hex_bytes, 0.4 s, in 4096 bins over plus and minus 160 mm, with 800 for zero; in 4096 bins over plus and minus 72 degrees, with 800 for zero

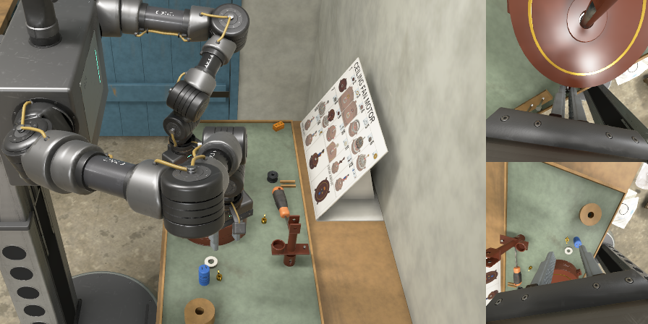R -2 1084 895, 0 100 0, -85 0 -53, 46. L -120 1208 1204, 0 100 0, -68 0 -73, 8. Base. Camera 1294, 2 69 73, 100 -4 0

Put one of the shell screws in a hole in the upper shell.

800800800800800800942802808864800800800F0A800800800
